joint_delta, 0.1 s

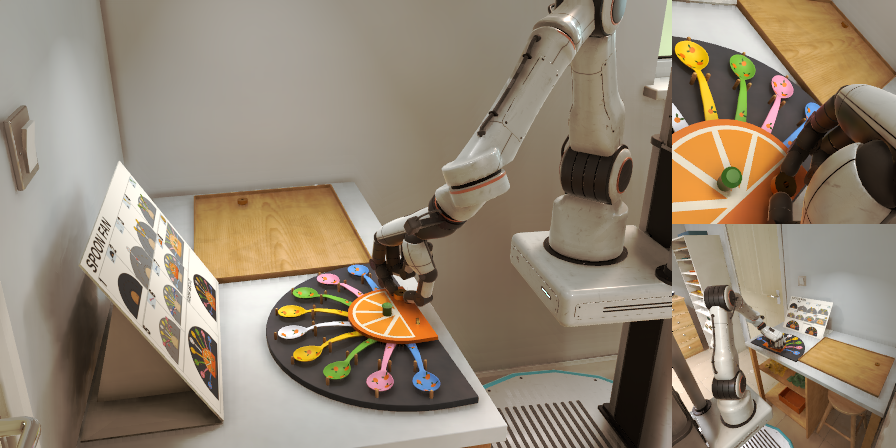R joints -41 14 113 -62 78 101, 505 212 29, 1 1 -100, 50 -87 0, 8, tips 23 44 154, 25 85 157, 9 62 98, -14 57 88, -30 57 79. Torso joints 387. Base. Camera 732 1252 627, -10 -91 -39, -99 12 -2

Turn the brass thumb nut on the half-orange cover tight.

R513580388529673563492t501507497i501494498m500500496r499501496l500501497 B500500500
